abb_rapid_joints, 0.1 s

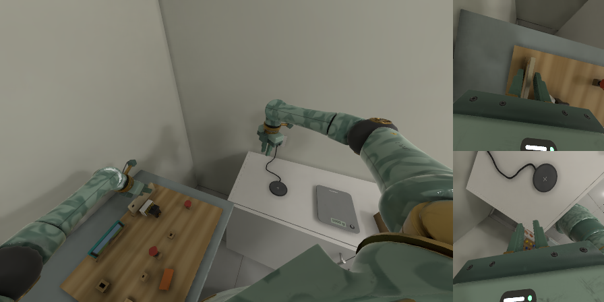R joints 74 55 -81 72 112 -98 132, 509 -422 1050, 1 0 -100, -100 -9 -1, 20. L joints 59 13 -64 40 85 -62 -11, 622 138 927, 29 -31 -91, -71 -70 1, 22. Torso joints 482. Base. Camera 103 -34 1526, 68 -31 -67, -41 -91 0
T_ROB_R: MoveAbsJ [73.9,54.8,-80.5,72.4,111.5,-97.6,132.1], vmax, fine, tool0;
T_ROB_R: g_MoveTo 20.0;
T_ROB_L: MoveAbsJ [58.8,13.5,-64.4,39.9,85.4,-61.6,-11.0], vmax, fine, tool0;
T_ROB_L: g_MoveTo 21.8;
Set_torso [481.8];
Set_base [0.0,0.0,0.0];

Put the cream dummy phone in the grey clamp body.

T_ROB_R: MoveAbsJ [73.9,54.8,-80.5,72.5,111.5,-97.6,132.1], vmax, fine, tool0;
T_ROB_L: MoveAbsJ [58.8,13.5,-64.4,39.8,85.5,-61.7,-11.0], vmax, fine, tool0;
T_ROB_L: g_MoveTo 0.0;
Set_base [0.0,-0.2,0.0];
